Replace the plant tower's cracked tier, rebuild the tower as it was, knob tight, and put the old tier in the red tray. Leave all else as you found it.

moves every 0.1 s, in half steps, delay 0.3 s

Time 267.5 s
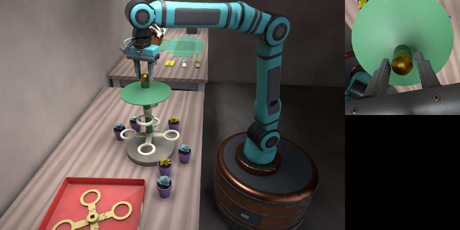C534 R474599458500600500408501538050

R502484500
R500466502
R502438504
R504418508498498500500
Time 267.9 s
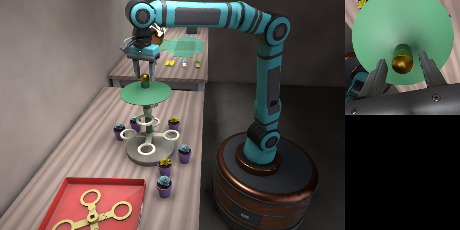C534 R474598458500600500408500539050

R508420520496496502500
R510442536494492502527
R516484558490488504500
R520522576486486504500
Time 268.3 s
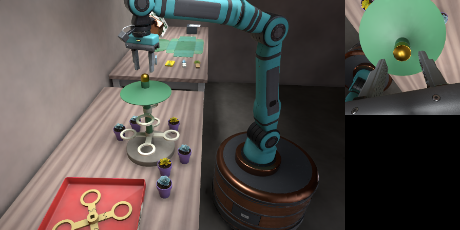C534 R474587458500600499408500539050

R523556586482484506500
R521578588482484506500
R515590586482484506500
R507598582480484506500
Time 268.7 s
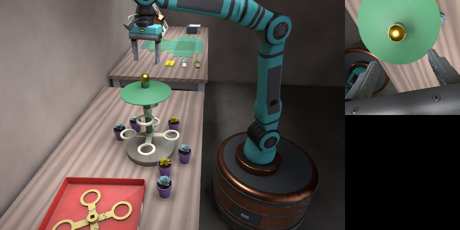C534 R477585468498600493405501532077

R498602576478486506500
R486604568474488508500
R470606556472492508500
R456606546470496506500
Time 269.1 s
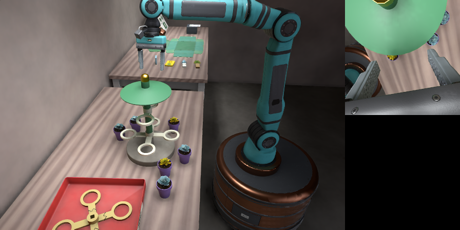C534 R479601483497598480403501522077

R448606540470498506500
R444606536470498506500
R446606536472494506500
R446606538472492506500
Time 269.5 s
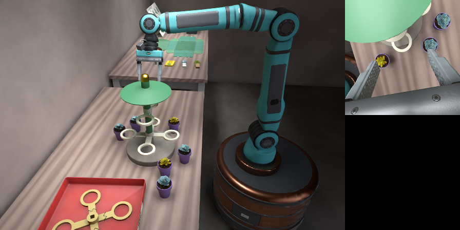C534 R473619493494593463401501517077

R448608540474492504500
R450608540474492504500
R456606532476492502500
R462600520480492502500
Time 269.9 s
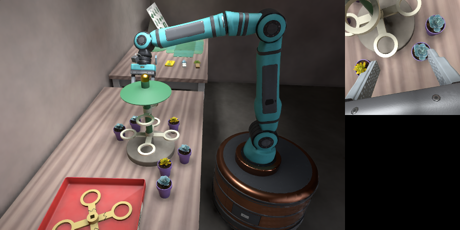C534 R463637499493584447401500513077

R474582504486494502500
R484560492492496502500
R494532490
hold
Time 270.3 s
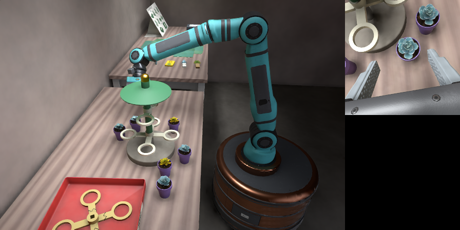C534 R455656504495576435400501508077

hold
hold
hold
hold
